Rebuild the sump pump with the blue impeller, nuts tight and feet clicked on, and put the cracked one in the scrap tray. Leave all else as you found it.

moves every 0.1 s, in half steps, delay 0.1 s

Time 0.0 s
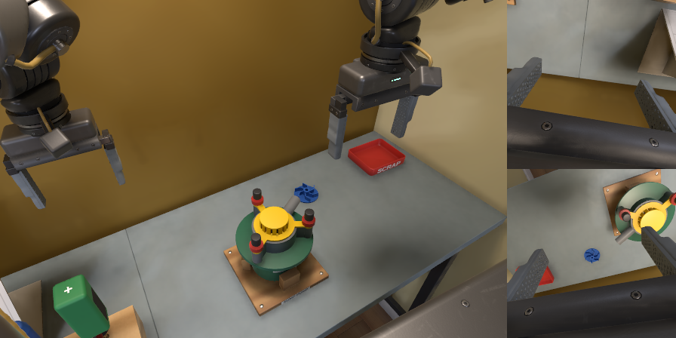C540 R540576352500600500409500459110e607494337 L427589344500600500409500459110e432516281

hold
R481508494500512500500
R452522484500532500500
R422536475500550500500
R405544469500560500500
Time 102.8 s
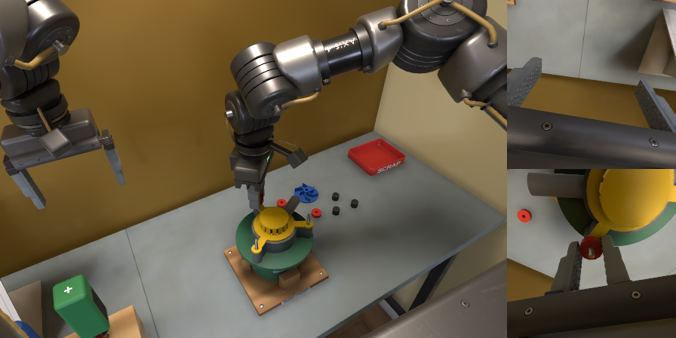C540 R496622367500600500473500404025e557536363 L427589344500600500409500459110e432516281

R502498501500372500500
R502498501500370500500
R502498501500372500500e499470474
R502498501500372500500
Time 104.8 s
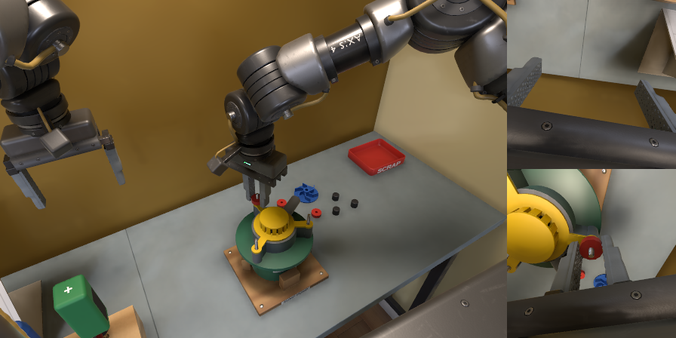C540 R497622367500600500413500550025e557527356 L427589344500600500409500459110e432517281

R500498500500380500500
R500498500500420500500
R500498500500464500500
hold
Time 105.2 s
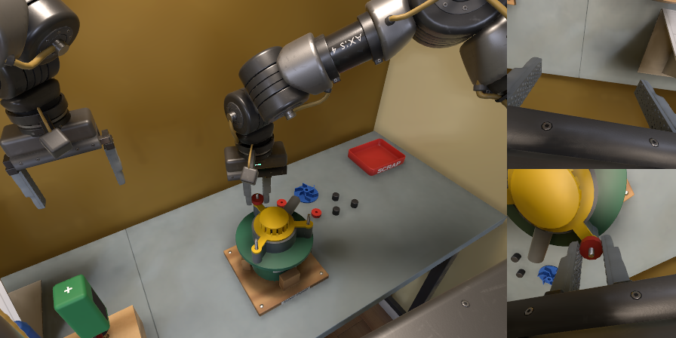C540 R497622367500600500401500486025e556525353 L427589344500600500409500459110e432516281

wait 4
R500496500
hold
hold
R500496500500550500510
R500496500500598500507
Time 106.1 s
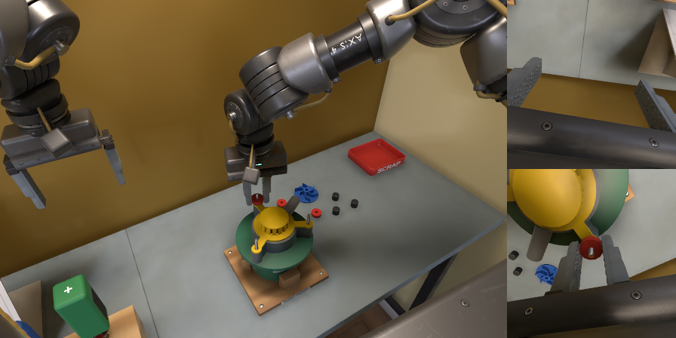C540 R497622367500600500401500484025e556525353 L427589344500600500409500459110e432516281

R500496500500626500500
R501500498500628500500
R501502498500628500500
R500500500500628500500
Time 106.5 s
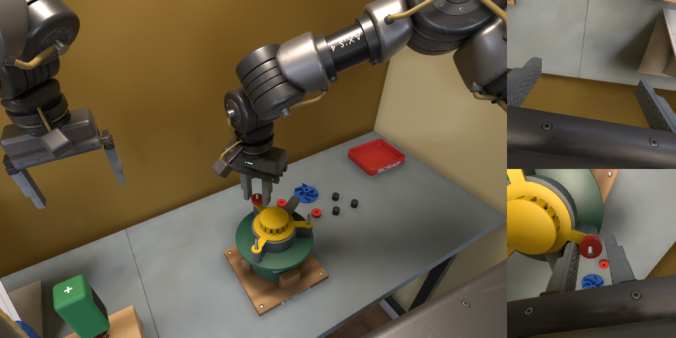C540 R496621367500600500416500555032e557529358 L427589344500600500409500459110e432516281

R502500501500628500500
R503500499500626500500
R501500498500626500500
R500500500500628500500e498522515
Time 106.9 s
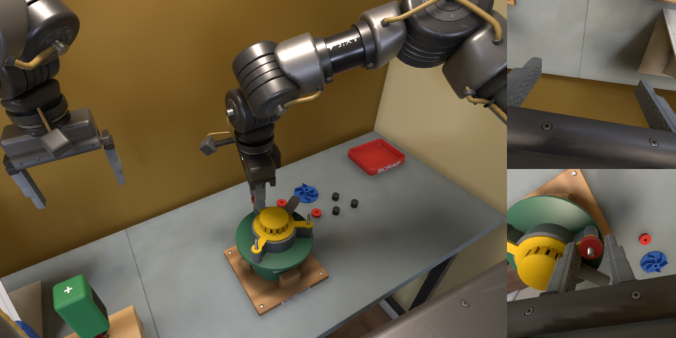C540 R497621367500600500487500599032e558534363 L427589344500600500409500459110e432516281

R500500500500628500500e499512506
R500500500500628500500e498500499
R500500500500628500500e499498497
R500500500500626500500e498500499
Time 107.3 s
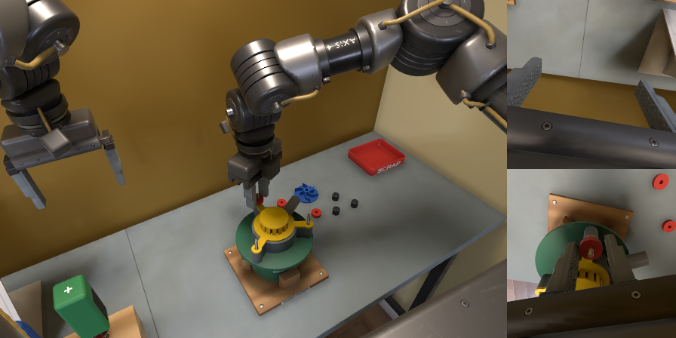C540 R497621367500600500568500573032e558537365 L427589344500600500409500459110e432517281

R501500498500628500500e498500499
R500500500500628500500e500500500
R500500500500628500500e498500499
R500500500500628500500e498498499
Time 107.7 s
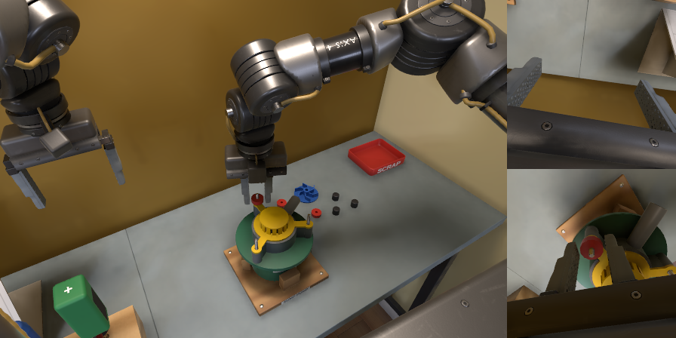C540 R496621367500600500600500496032e558537364 L427589344500600500409500459110e432516281

R501498498500628500500e499502502
R502498501500628500500e499502502
R502500501500628500500e499498497
R500500500500628500500e499498497
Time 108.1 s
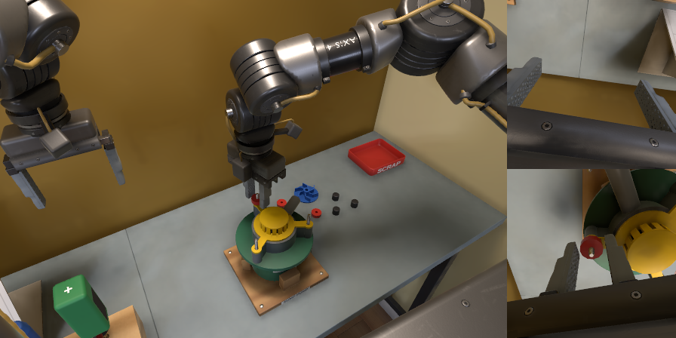C540 R497621367500600500561500421032e558537365 L427589344500600500409500459110e432516281

R501500498500628500500e498500499
R501500498500628500500e500502500
R500500500500628500500e501504503
R500500500500620500500
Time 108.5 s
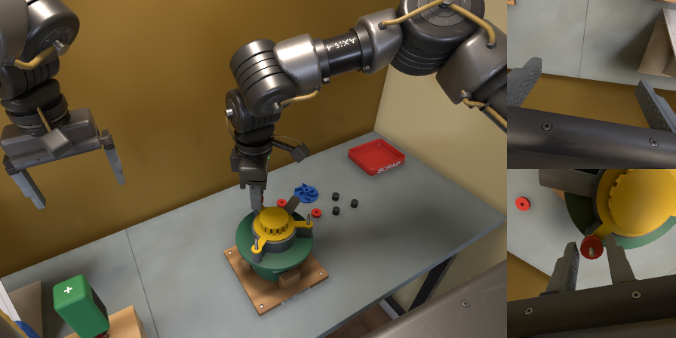C540 R497621367500600500479500402032e558537364 L427589344500600500409500459110e432516281

R500500500500580500500
hold
R500500500500506500500
hold
